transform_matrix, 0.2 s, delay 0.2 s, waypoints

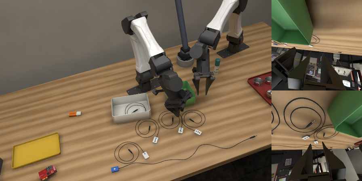R 341 -269 886, 51 28 -81, -45 89 3, 34. L 312 -125 907, 62 -37 -69, 50 87 -1, 34. Camera 910 -663 1738, -66 24 -71, 44 89 -11
right matrix: -0.733 -0.448 0.511 0.341 -0.350 0.893 0.282 -0.269 -0.583 0.028 -0.812 0.886; gripper: 0.034
left matrix: -0.605 0.497 0.622 0.312 0.334 0.867 -0.369 -0.125 -0.723 -0.015 -0.691 0.907; gripper: 0.034

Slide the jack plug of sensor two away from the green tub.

right matrix: -0.655 -0.569 0.497 0.363 -0.445 0.822 0.355 -0.226 -0.611 0.011 -0.792 0.860; gripper: 0.033
left matrix: -0.705 0.314 0.636 0.332 0.230 0.950 -0.213 -0.068 -0.671 -0.004 -0.742 0.872
